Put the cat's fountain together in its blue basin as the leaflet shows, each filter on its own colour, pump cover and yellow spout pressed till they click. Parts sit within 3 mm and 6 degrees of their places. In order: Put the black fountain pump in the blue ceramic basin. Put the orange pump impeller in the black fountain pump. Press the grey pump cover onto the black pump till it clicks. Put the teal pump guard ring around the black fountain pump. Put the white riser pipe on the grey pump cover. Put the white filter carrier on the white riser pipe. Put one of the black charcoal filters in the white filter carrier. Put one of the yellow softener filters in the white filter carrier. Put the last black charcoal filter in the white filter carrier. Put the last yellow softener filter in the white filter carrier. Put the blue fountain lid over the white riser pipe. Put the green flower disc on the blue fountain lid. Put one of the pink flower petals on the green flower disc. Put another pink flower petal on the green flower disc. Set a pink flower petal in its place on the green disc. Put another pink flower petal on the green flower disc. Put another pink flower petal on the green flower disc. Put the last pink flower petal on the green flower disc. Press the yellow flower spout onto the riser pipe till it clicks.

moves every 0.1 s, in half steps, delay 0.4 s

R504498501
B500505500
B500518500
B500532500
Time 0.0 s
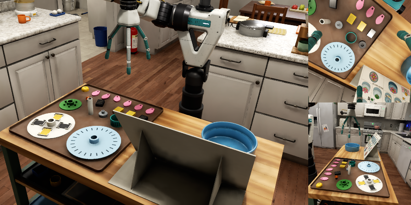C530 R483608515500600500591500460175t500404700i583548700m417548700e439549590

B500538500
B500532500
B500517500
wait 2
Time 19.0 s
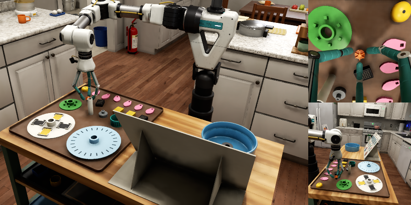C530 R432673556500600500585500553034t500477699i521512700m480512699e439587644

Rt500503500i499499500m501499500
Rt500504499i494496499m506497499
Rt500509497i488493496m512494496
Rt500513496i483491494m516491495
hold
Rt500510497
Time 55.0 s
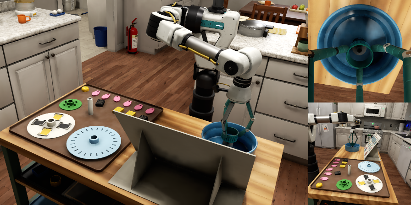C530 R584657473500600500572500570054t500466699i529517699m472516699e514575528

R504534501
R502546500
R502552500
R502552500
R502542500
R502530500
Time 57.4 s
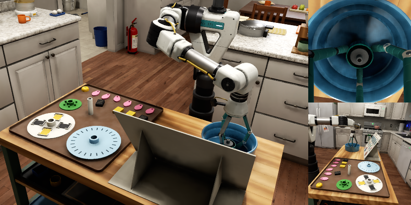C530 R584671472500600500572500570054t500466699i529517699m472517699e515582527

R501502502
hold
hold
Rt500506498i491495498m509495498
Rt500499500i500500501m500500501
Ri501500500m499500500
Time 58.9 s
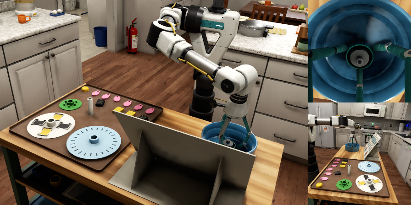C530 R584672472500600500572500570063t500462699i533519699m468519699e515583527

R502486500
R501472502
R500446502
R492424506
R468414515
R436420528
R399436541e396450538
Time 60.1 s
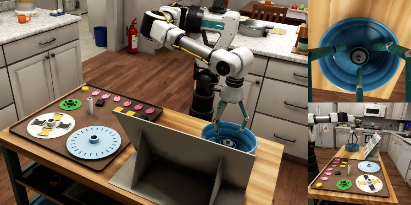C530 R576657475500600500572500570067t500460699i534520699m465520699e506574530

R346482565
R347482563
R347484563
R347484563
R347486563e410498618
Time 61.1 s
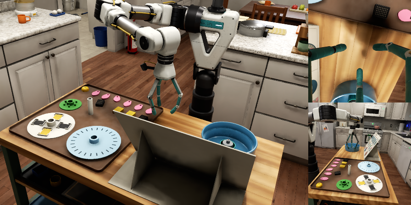C530 R516650499500600499572500570067t500460699i534520699m465520699e457569565

R347492563
R347490563e468514614
R347488563e473516611
R351488562e480516598
R362488559e487512587
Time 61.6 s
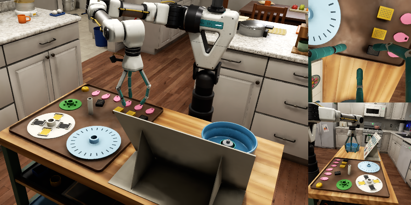C530 R485648511500600500572500570067t500460699i534520699m465520699e444571590

R378494553
R401504544
R424512533
R452520521
R477522511
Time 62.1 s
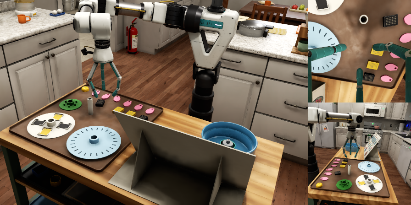C530 R456646522500600500572500570067t500460699i534520699m465520699e438574610

R491516504
R500508502
hold
hold
hold
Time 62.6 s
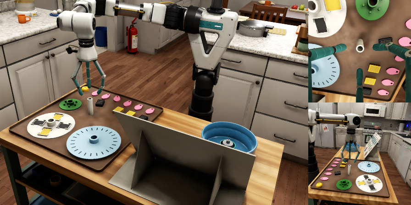C530 R441649529500600500572500570067t500460699i534520699m465520699e437577618

hold
hold
R504496501
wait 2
R504508501t500505500i496497500m505497500
R504520501t500511500i491495500m509494500
R505540503t500512500i490494500m510494500
R503552503t500511500i490495500m510494500
R503548503t500504499i495497499m505497499
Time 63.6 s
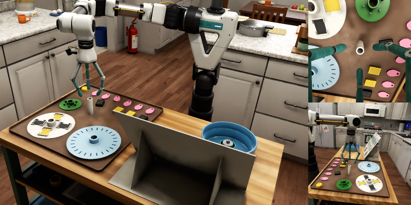C530 R440650529500600500572500570066t500460699i534520699m465520699e437577618

R503538503t500501500i500500501m501500500
R504522501t500501500i499499500m501499500
Rt500507499i493496498m508496498
Rt500501500i498499500m501499500
Rt500502500i496498500m503498500
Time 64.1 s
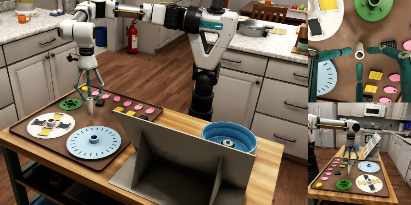C530 R440659529500600500572500570036t500475699i521512699m479512699e437579618

Rt500497501i503501501m497502501
Ri502501501
Rt500502501i499499501m501500501
Rt500509500i492496500m507496500
Rt500502499i497498499m502499499
Rt500508498i490494497m509494497
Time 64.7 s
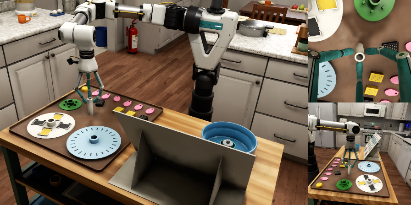C530 R440661529500600500572500570028t500478699i518510699m482510699e437580618

Rt500504500i496498500m503498500
Rt500499501i501501501m498501501
Rt500504498i494496497m506497498
Rt500510495i485491493m514492494
Rt500515494i481489491m519489492
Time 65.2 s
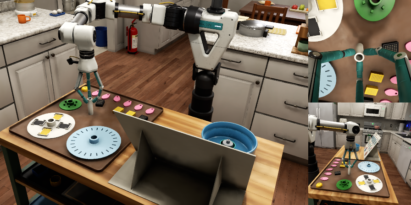C530 R440661529500600500572500570019t500483699i513507698m486508698e437580618

Ri482489493
Rt500513496
hold
hold
R502486500
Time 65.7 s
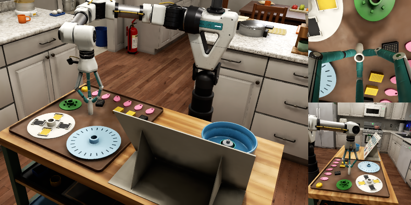C530 R440661529500600500572500570016t500485698i511507698m487508698e437580618

R504472501
R506448499
R515430497
R540428487e503474488
R573436472
R607456458
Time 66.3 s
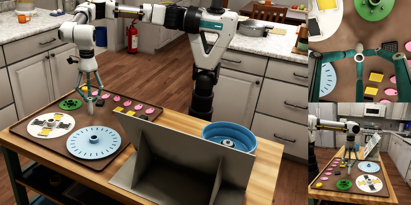C530 R440660529500600500572500570016t500485698i511507698m487508698e437580618

R634472448
R650482442
R657486439e518480408
R661484440e527474397
R661484440e534470393
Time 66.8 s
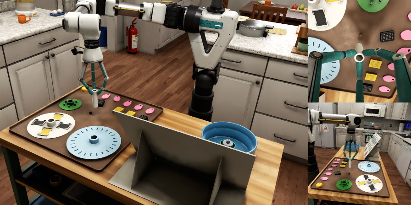C530 R449648525500600500572500570016t500485698i511507698m487508698e438575614

R661482440
R659480440i482488492m517491493
R659480440
R659482440
R661484440
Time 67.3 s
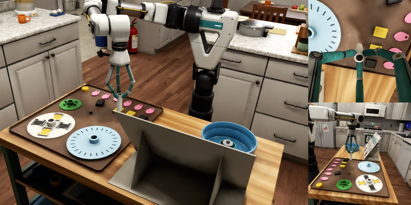C530 R478645514499600500572500570016t500485698i511507698m487508698e442570594

R661486440e584482385
R661486440
R661488440
R661490440
R661490440
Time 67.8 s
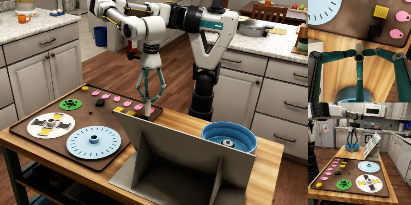C530 R508642502499600500572500570016t500485698i512506698m487508698e454566571

R661492440
R661492440
R659494440
R654496441
R643500446
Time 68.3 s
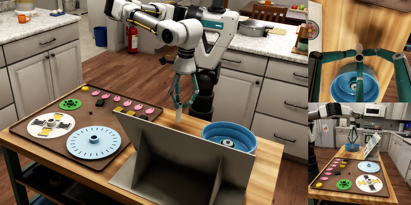C530 R539640490499600501572500570016t500485698i512506698m487508698e474563549

R629504453i481489491m516490494
R604514462
R581522472
R549528483
R527526492
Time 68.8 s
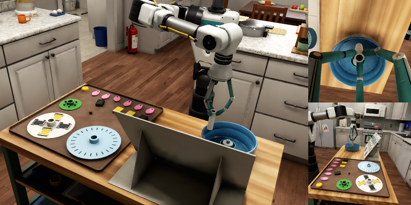C530 R568640478499600501572500570016t500485698i512506698m487508698e500564534

R511516497
R506508499
Rm518491493
hold
hold
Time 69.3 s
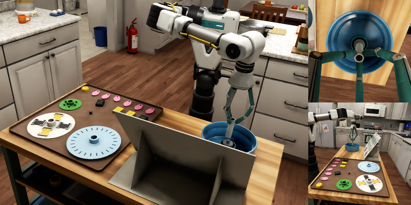C530 R583644473500600501572500570016t500485698i511507698m486507698e515567529

hold
hold
R501500502
R499500504
hold
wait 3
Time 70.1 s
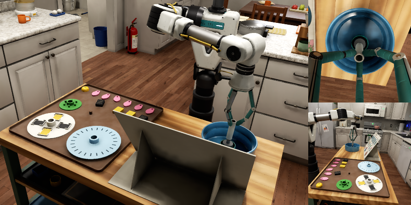C530 R584645472500600500572500570016t500485698i511507698m487508698e515568529

hold
R501502502499500498500
R501504504497500495500t500512496i483488492
R501508504
R501508502499500496500
R501508502
R502506500
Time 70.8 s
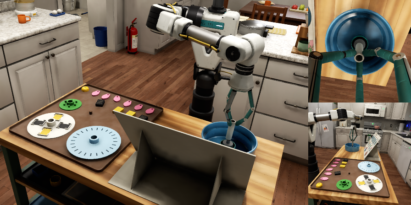C530 R583645473500600500572500570016t500485698i511507698m487508698e514568529

R502506500
R502506500
R502508500
R501510502
R501512502
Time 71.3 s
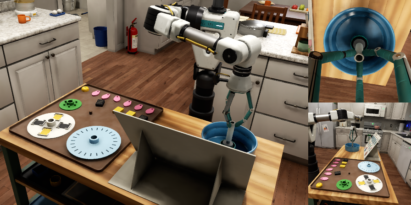C530 R583647473503600499572499570016t500485698i511506698m487508698e512569529

R503512503
R504510501
R504508501
hold
hold
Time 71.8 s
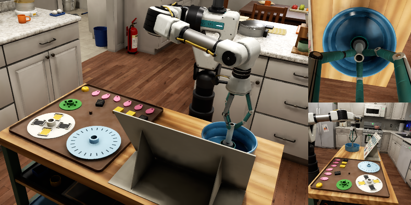C530 R583649473503600499572499570016t500485698i511506698m487508698e512570529

R501500502
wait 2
Rt500509497i486491494m513493495
Rt500503499i495497498m504498499
Rt500499500i501500500m499500500
Rt500499500i501501500m499501500
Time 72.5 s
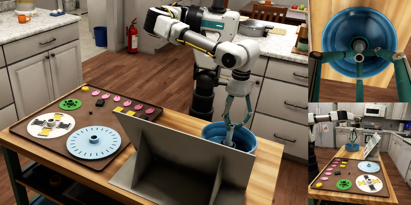C530 R583651473503600499572499570016t500485698i511506698m487508698e512571529

Rt500498500i501501500m499501500
Rt500498500i502501500m498501500
Rt500496500i503502500m497502500
Ri505503500m497502500
Rt500497501i505503501m497502501
Rt500498501m497501501
Rt500498501i502501501
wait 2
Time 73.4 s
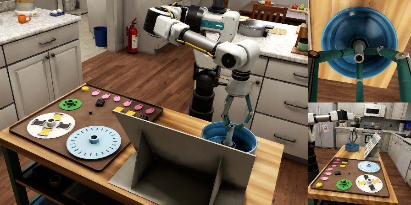C530 R583651473503600499572499570028t500479698i517510698m482511699e512571529

R504488501t500494500i505503500m495503500
R502476500t500493500i506504500m494504500
R493456502i505503500
R476442505
R444448511e452464521
R409464517e421476530
R377488524e395486540
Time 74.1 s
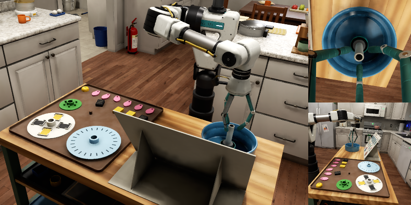C530 R583649473503600499572499570045t500471699i525515700m475515700e512571529

R355502529e381502547
R343510530e375506558
R338512531
R338512532501500502500
R338510531
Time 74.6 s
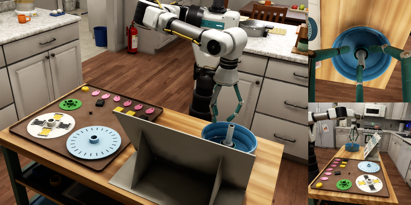C530 R569642475503600499572499570047t500470699i526515700m474515700e501565533

R338510531
R338510531
R338510531
R338508531
R338510531501500502500
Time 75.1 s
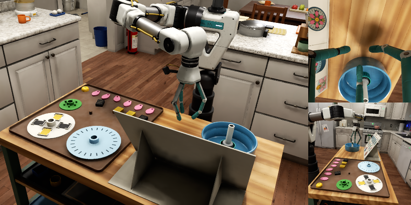C530 R537644480503600499572499570047t500470699i526515700m474515700e477566546

R338510531
R338514531e442514578
R338516531
R338518531
R338520531
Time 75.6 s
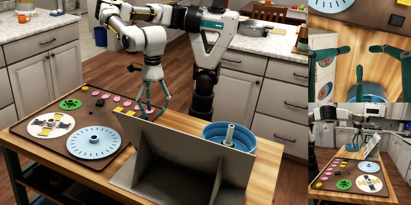C530 R505647486502600499572499570047t500470699i526515700m474515700e460569562

R338520531
R338520531499500504500
R338520531
R338520531
R338520531501500502500e487516528
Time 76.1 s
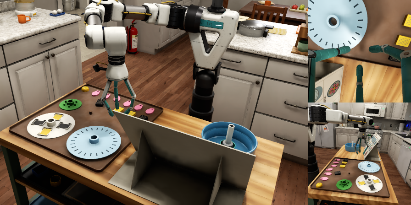C530 R473650491502600500572499570047t500470699i526515700m474515700e449573576

R338520531
R341516529
R344514530
R355514529
R372516526499500504500
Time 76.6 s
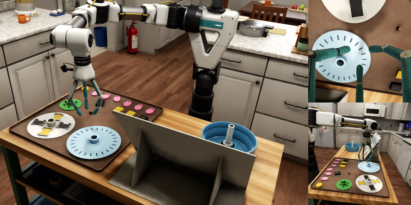C530 R441655497501600500572499570047t500470699i526515700m474515700e444577586

R398522520
R424526515
R454528509
R476524506
R493516504
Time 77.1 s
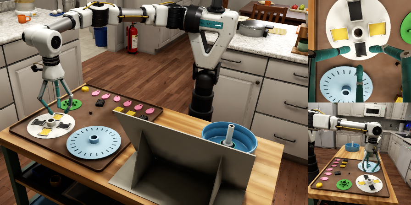C530 R412659501501600500572499570047t500470699i526515700m474515700e444580585

hold
hold
R504498501
hold
hold
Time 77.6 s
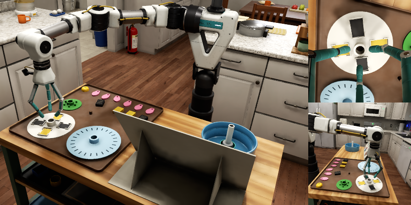C530 R404664503500600500572500570047t500470699i526515700m474515700e445584583

hold
hold
R506496501
R506494501
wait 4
R503508503
R503520503
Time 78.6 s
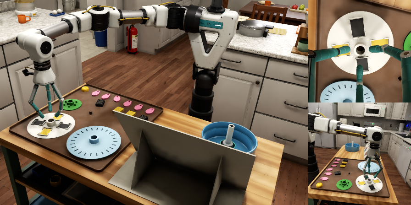C530 R404664503500600500572500570047t500470699i526515700m474515700e445584583

R503538505
R503548505
R503546503
R504534501
R504520501
hold
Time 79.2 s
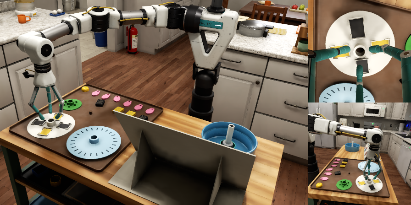C530 R404667503500600500572500570047t500470699i526515700m474515700e445585583

hold
hold
hold
Rt500505500i495497500m505497500
Rt500511500i490494500m510494500
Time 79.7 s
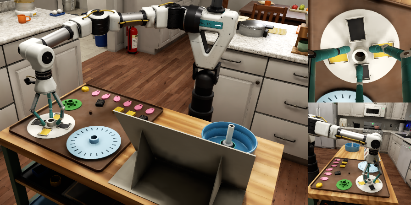C530 R404674503500600500572500570047t500470699i526515700m474515700e445588582

Rt500504499i495497499m505497499
Rt500512497i484491495m516491495
Rt500521493i473484489m527485489
Rt500526491i467481485m533481485
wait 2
R505484503
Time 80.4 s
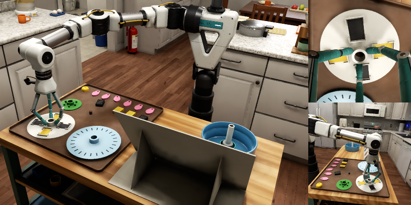C530 R404674503500600500572500570031t500478698i519511699m481511699e445588582

R506470501
R516446502
R533428500
R569420496
R605422493498498500500e489458530
R636434490e490464533
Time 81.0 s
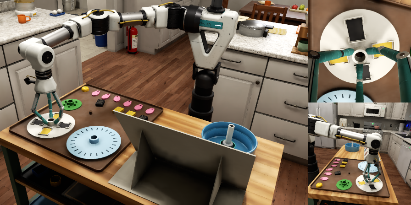C530 R404673503500600500572500570028t500480698i518511699m482511699e445588583

R655446490499496498500e493468529
R663456488499496498500e497478514
R666462487497496497500e499478504
R667466483497496497500
R669468483497496497500
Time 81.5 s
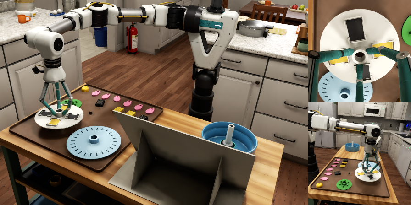C530 R417660501499600499571501570028t500480698i518511699m482511699e443580588

R669470483497494497500
R667470481497494497500
R667472481497494497500
R668470479497494497500
R668470479497494497500e528480445
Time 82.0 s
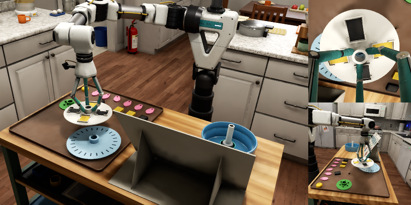C530 R448653498500600497569502572028t500480698i518511699m482511699e443575590

R666470479495494497500t500523492i467482485e533478440
R666470477e538476435
R666472477494496499500e547478427
R665472474494496499500e554478423
R665472474494494499500e561478420
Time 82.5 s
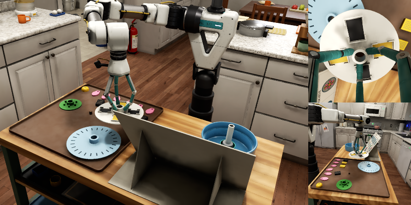C530 R480648494501600494567503575028t500480698i518511699m482511699e447572581

R665472472496494499500
R665470472496494499500
R666472470496494499500
R666474470494496499500
R666478468494496499500
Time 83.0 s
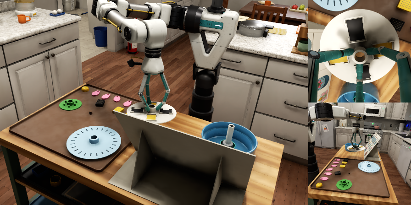C530 R512643489502600491564505576028t500480698i518511699m482511699e457567566

R666482468495496497500
R665484466497496497500e613488427
R660490467496496499500m533482485
R647496470
R632502473496498499500
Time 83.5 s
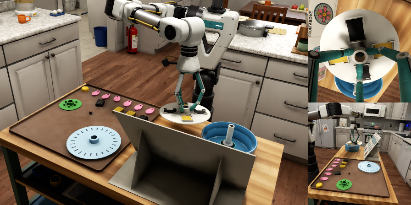C530 R543638483503599488562507578028t500480698i518511699m482511699e474562549

R606512479
R580522484
R551528492
R528526496
hold
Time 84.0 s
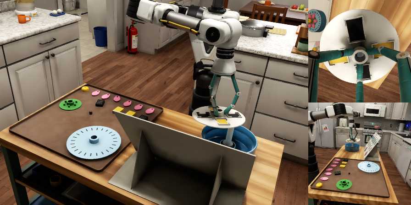C530 R573637476504599487560508580028t500480698i518511699m482511699e497561536

hold
hold
hold
hold
R502498500
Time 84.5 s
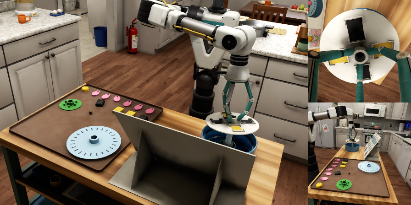C530 R583641474505599486560509580028t500480698i518511699m482511699e505563533

R502500500
R500500500
hold
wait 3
R504500501
R502504500502504499500
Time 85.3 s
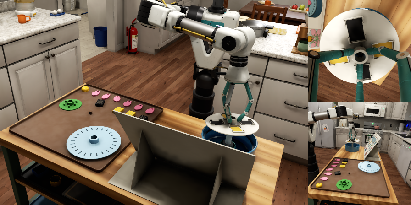C530 R583642474505599486560509580028t500480698i518511699m482511699e505564532

R502508499505506497500
R502508499
R502506499
R504502499
R505500497
R505500495
Rt500522493i466482485
